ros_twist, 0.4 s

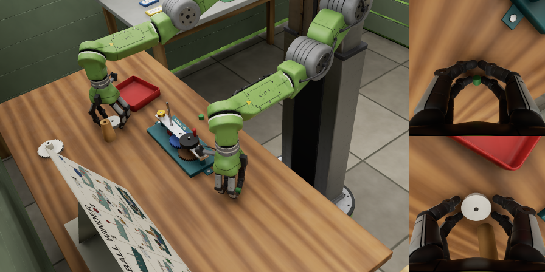R 593 -252 865, 0 0 -100, -64 77 0, 57, tips 19 -37 146, 18 37 147, -18 37 147, -18 -36 147. L 467 241 865, 0 0 -100, -84 -55 0, 0, tips 18 9 144, 18 -7 143, -18 -15 146, -18 14 146. Base. Camera 907 908 1780, -37 -65 -67, -82 57 -10

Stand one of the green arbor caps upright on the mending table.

right_twist: {linear: {x: 0.000, y: 0.000, z: 0.000}, angular: {x: 0.00, y: 0.00, z: 0.00}}
right_gripper: {position: 0.058}
right_thumb: {thumb_x: 0.000, thumb_y: 0.000, thumb_z: 0.000}
right_index: {index_x: 0.000, index_y: 0.000, index_z: 0.000}
right_middle: {middle_x: 0.000, middle_y: -0.002, middle_z: -0.003}
right_ring: {ring_x: 0.000, ring_y: 0.000, ring_z: 0.000}
left_twist: {linear: {x: 0.001, y: -0.002, z: 0.045}, angular: {x: 0.00, y: 0.00, z: 0.00}}
left_gripper: {position: 0.000}
left_thumb: {thumb_x: 0.000, thumb_y: 0.000, thumb_z: 0.000}
left_index: {index_x: 0.000, index_y: 0.000, index_z: 0.000}
left_middle: {middle_x: 0.000, middle_y: 0.000, middle_z: 0.000}
left_ring: {ring_x: 0.000, ring_y: 0.000, ring_z: 0.000}
cmd_vel: {linear: {x: 0.000, y: 0.000}, angular: {z: 0.000}}
